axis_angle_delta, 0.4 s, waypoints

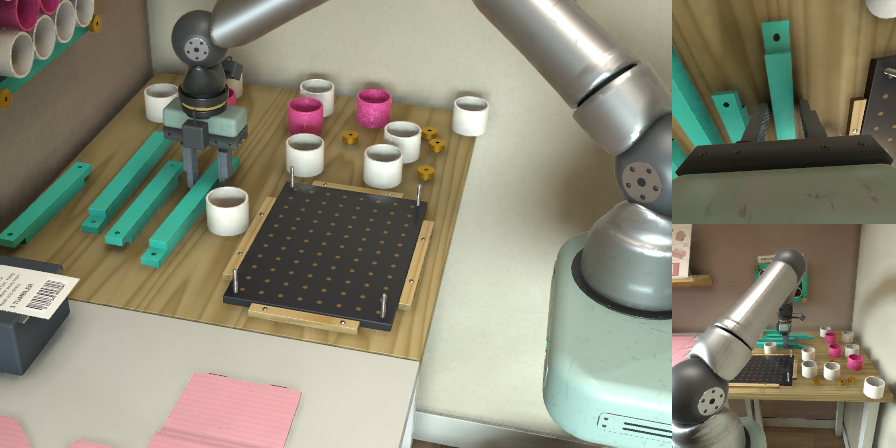R 648 -113 19, 0 0 -100, -100 6 0, 40. Camera 204 1015 747, 18 -81 -55, -97 -23 3

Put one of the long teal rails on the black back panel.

position: 0.0 0.0 -0.2; rotation: -0.69 -0.20 -0.70 0.7; gripper: 0.0
